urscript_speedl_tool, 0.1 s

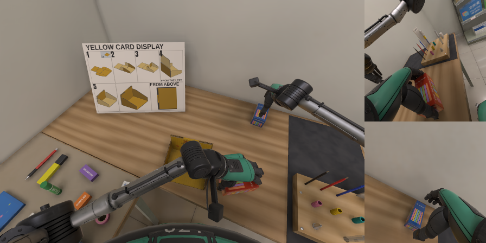R 326 452 452, 0 98 20, 48 -18 86, 85, tips 15 -3 124, 21 97 126, 4 97 125, -13 97 122, -28 98 106. L 166 492 157, 18 98 3, -98 18 -12, 96, tips 16 6 125, 21 -108 123, 3 -106 125, -13 -107 121, -28 -95 107. Base. Head 0 49. Camera 575, 0 78 63, 100 0 0

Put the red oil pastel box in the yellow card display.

speedl(in_tool([0.000, 0.000, 0.000, 0.00, 0.00, 0.00]), a=5) # right
rq_move(28) # right
set_thumb([0.000, 0.000, 0.000]) # right
set_index([0.000, 0.000, 0.000]) # right
set_middle([0.000, 0.000, 0.000]) # right
set_ring([0.000, 0.000, 0.000]) # right
set_little([0.000, 0.000, 0.000]) # right
speedl(in_tool([-0.092, 0.080, -0.086, 0.02, -0.20, -1.13]), a=5) # left
rq_move(34) # left
set_thumb([-0.008, -0.024, -0.012]) # left
set_index([0.000, 0.012, -0.003]) # left
set_middle([0.004, 0.013, -0.003]) # left
set_ring([0.000, 0.012, 0.006]) # left
set_little([0.000, 0.000, 0.000]) # left
set_base([0.000, 0.000, 0.00])
set_head([0.00, 0.00])
